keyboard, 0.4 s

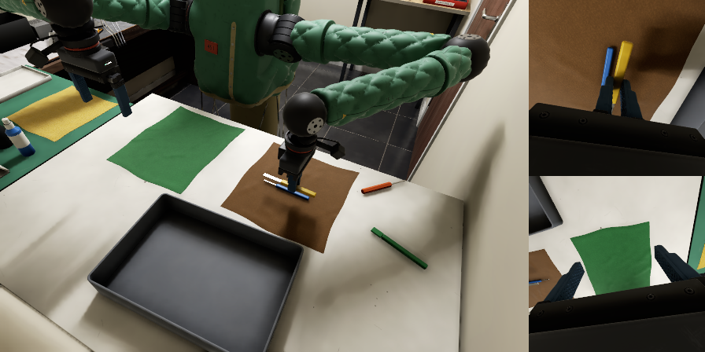R -346 377 580, 0 100 0, -90 0 44, 110. L 96 545 498, 1 100 0, -48 0 -88, 13. Base. Camera 1404, 3 72 69, 100 -4 0

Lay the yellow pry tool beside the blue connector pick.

R> d1 L> a14 f40 w4 z10
